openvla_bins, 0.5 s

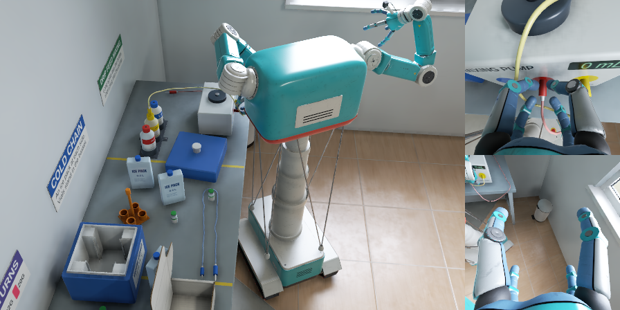R 617 -542 2078, -56 13 82, 80 -16 57, 126, tips 0 -73 123, 72 0 123, 0 72 123, -72 0 123. L 32 -216 2223, -72 53 44, -45 -85 30, 28, tips 0 18 122, 16 0 122, 0 -23 122, -26 0 122. Base. Camera 1485, 0 -71 -70

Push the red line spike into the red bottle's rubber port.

128 128 128 128 128 128 255 128 128 128 128 128 128 128 128 128 128 128 128 127 60 106 136 123 108 66 128 128 128 130 128 128 128 132 128 133 128 128 128 128 128
